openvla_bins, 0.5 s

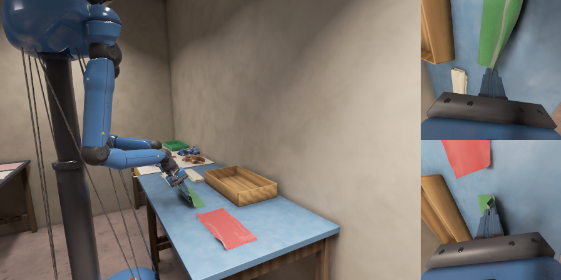R -120 262 1183, 45 83 31, -81 53 -24, 2. L -211 225 1417, 45 83 31, -81 53 -24, 2. Base. Camera 541, -4 -98 -17

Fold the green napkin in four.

101 153 121 133 130 116 8 101 153 121 133 130 115 8 128 128 128
